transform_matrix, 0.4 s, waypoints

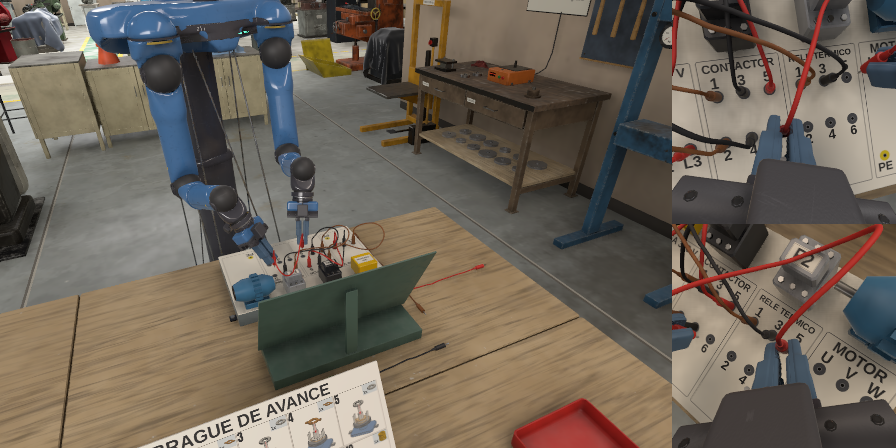R 487 -199 110, 44 28 -85, 35 -93 -13, 10. L 489 -72 112, 28 -34 -90, -67 -73 7, 10. Base. Camera 1352 -808 846, -60 62 -51, 73 69 -2
right matrix: 0.825 0.355 0.440 0.487 0.246 -0.926 0.285 -0.199 0.509 -0.126 -0.851 0.110; gripper: 0.010
left matrix: 0.682 -0.675 0.282 0.489 -0.585 -0.735 -0.344 -0.072 0.439 0.069 -0.896 0.112; gripper: 0.010
base: 0.000 0.000 0.000

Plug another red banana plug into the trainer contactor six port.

right matrix: 0.735 0.367 0.570 0.480 0.291 -0.930 0.223 -0.199 0.612 0.002 -0.791 0.102; gripper: 0.000
left matrix: 0.580 -0.685 0.442 0.481 -0.548 -0.729 -0.411 -0.067 0.604 -0.004 -0.797 0.104; gripper: 0.000
